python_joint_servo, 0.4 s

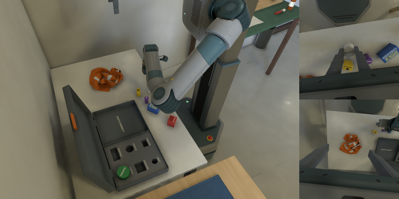R joints 90 43 -60 122 -73 115 -97, 477 -215 463, 0 0 -100, 0 100 0, 128. L joints 55 22 -96 124 52 -93 107, 357 32 57, 0 0 -100, -6 100 0, 35. Torso joints 802. Base. Camera 680 922 1005, -22 -63 -75, -94 33 1
right.servo_j([1.570, 0.746, -1.053, 2.129, -1.281, 2.004, -1.695])
right.gripper.move(0.128)
left.servo_j([0.962, 0.379, -1.679, 2.163, 0.914, -1.618, 1.863])
left.gripper.move(0.035)
torso.move(0.802)
base.move(0.000, 0.000, 0.000)

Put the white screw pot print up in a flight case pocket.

right.servo_j([1.570, 0.746, -1.053, 2.129, -1.281, 2.004, -1.694])
left.servo_j([1.061, 0.529, -1.591, 2.240, 1.052, -1.625, 1.765])
left.gripper.move(0.000)
